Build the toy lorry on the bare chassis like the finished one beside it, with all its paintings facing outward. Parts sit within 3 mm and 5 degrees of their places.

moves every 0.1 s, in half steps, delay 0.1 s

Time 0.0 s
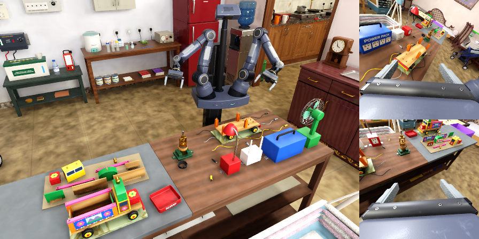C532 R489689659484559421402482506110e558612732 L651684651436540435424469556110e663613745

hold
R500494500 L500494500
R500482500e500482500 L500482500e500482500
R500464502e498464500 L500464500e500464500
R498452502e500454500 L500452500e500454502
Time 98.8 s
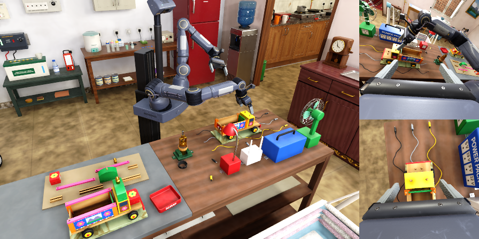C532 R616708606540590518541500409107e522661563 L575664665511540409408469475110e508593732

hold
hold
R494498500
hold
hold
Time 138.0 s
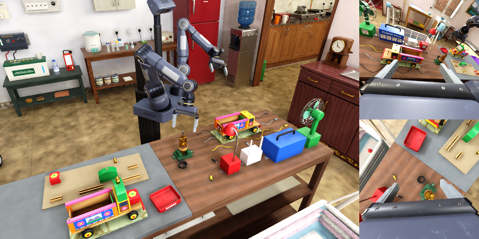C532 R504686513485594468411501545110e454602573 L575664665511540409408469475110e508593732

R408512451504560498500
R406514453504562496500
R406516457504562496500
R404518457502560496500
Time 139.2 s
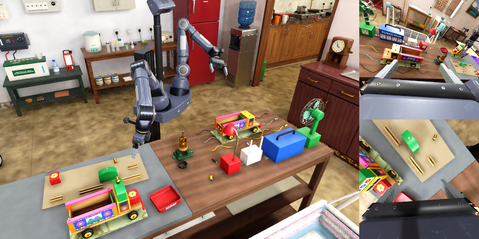C532 R445700486476597506525500597110e448618556 L574664664511540409408469475110e508593732

R407540483498560494500e435562472
R410546489496562496500e435564478
R414550497496560498500e439560486
R416550503496558498500e444556492
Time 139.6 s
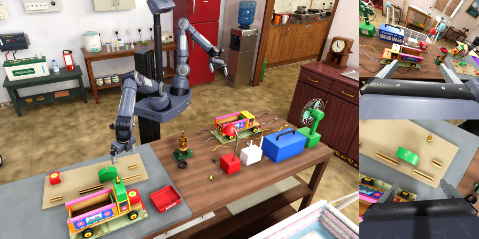C532 R426709482485598514565499576110e435631549 L574664664511540409408469475110e508592732

R424550509496554498500e452546496
R434550514496546498500
R447546518496534498500
R455542522498522500500
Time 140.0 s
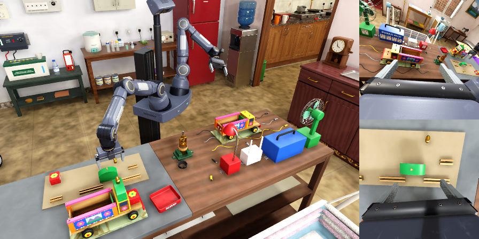C532 R409721483493598516591500542110e423642549 L574664664511540409408469475110e508592732

R467532519
R480520515
R490510510
hold
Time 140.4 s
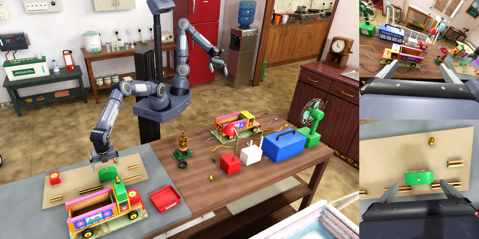C532 R403727487494598516593500536110e420643550 L574664665511540409408469475110e508592732

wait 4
R502496502
hold
hold
R502498502
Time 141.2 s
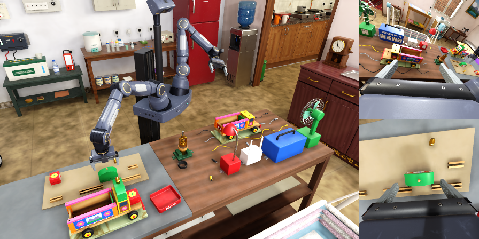C532 R403727487494598516593500537110e420643550 L574664665512540409408469475110e508592732

hold
R500504504
R498516504
R498534506500502500500
R498552508
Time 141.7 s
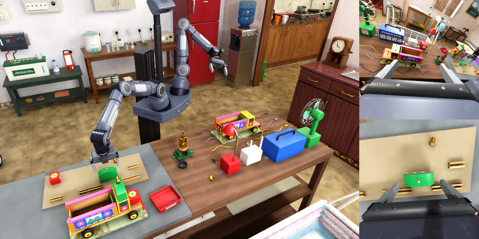C532 R403731487494598516593500536110e420645549 L574664665512540409408469475110e508592732

R498558508
R498552506
R498538504
R498526504
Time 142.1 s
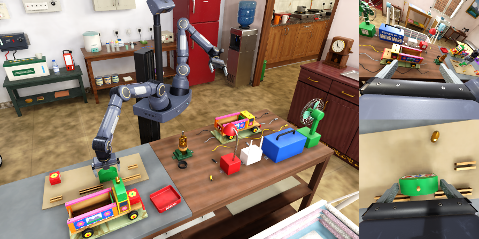C532 R402742488494598516593500536110e419650548 L574664664511540409408469475110e508592732

R500518506
R500508504
hold
R500498500500500500460
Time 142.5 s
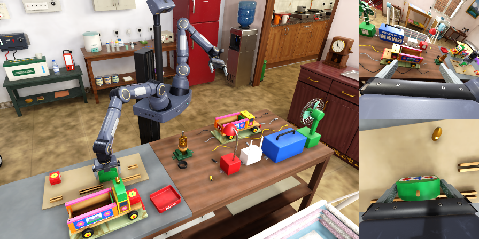C532 R402745488494598516593500536110e418651548 L574664665512540409408469475110e508592732

R500498502500500500460
R500498502500500500460
hold
R500498502500500500460
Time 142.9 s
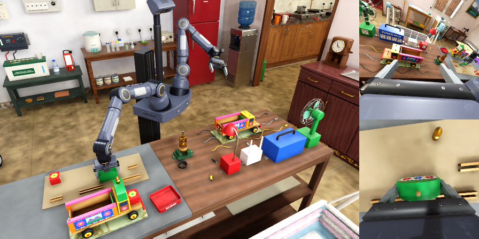C532 R402745488494598516593500536098e418652548 L574664665512540409408469475110e508592732

R500498502500500500490
R500496502500500500490
R500490502500500500490
R500482502
R500468502
R500456502
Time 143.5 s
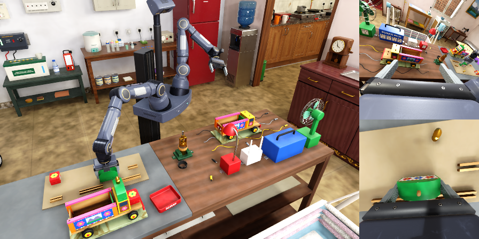C532 R402743488494598517593500536098e418651548 L574664664512540409408469475110e508592732

R500450502
R500454502
R500472502
R500488502
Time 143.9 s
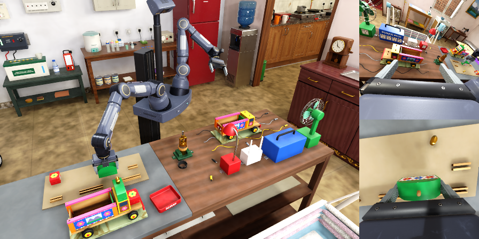C532 R402735489494598516593500536098e419645550 L574664665512540409408469475110e508592732

hold
hold
R514466510498496500500
R531436517498490500500
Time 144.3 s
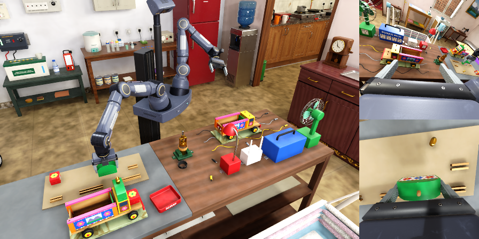C532 R403732489494598516593500537098e419643551 L574664664512540409408469475110e508592732

R543418525500474500500
R551420532502458500500
R561420536500446500500
R569422540500442500500
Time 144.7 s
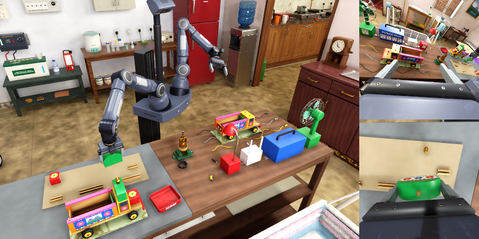C532 R412717494490598514583500556098e422630556 L574664665512540409408469475110e508592732

R576426543502438500500
R580430547502438500500
R586436549500438500500
R590442551500440500500
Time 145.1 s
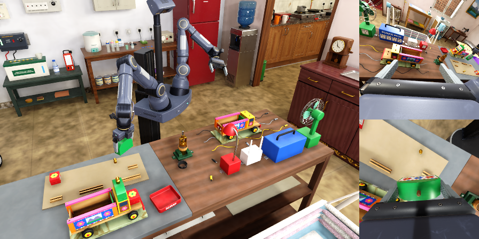C532 R428702503484598508550500587098e429613567 L574664664512540409408469475110e508592732

R592448551502438500500
R594452551502438500500
R594456553500438498500
R594460553500440498500
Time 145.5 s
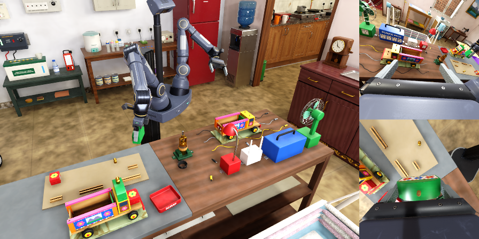C532 R447692513482598501507500600098e437602579 L574664665512540409408469475110e508592732

R598462553500440500500
R600466553502438500500
R600470553502438500500
R598472555500440500500
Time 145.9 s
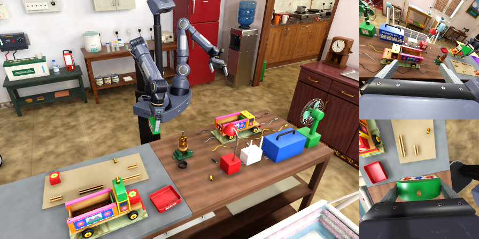C532 R471684525484598493457500590098e444594591 L574664665512540409408469475110e508592732

R598476555500440500500
R600478555500438498500
R602480555502438498500
R604482555502438500500
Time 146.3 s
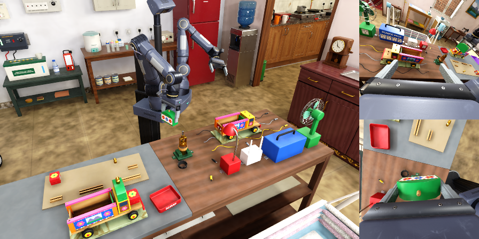C532 R489680535488598486426500567098e445593595 L575664665512540409408469475110e508592732

R604486557500438500500
R604488557500438498500e494528436
R602490557500440498500e501540414
R602490555502440500500e521548403
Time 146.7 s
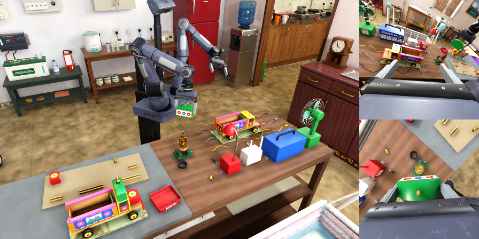C532 R511677547495598483404500528098e444596587 L575664665512540409408469475110e508592732

R606492556500438500500e545548406
R606496558500436500500e563550416
R604498561500438498500e576548429
R602502559500440500500
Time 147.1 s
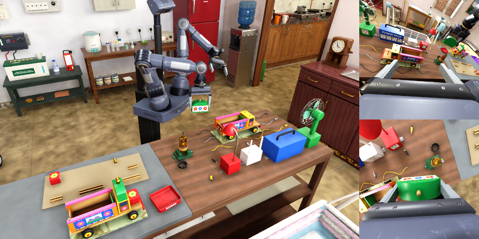C532 R533677559502598482401499483098e453606567 L575664665512540409408469475110e508592732

R604502561500438500500
R604506561502438500500
R602508561502438498500
R600510559500438498500
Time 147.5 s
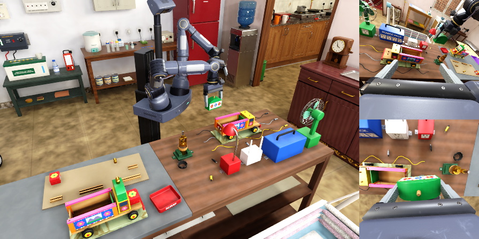C532 R558678573510599486422499437098e478619557 L575664665512540409408469475110e508592732

R600512559500438498500e600550501
R598514557500440498500e598552509
R598518559500440498500
R600522559500438498500
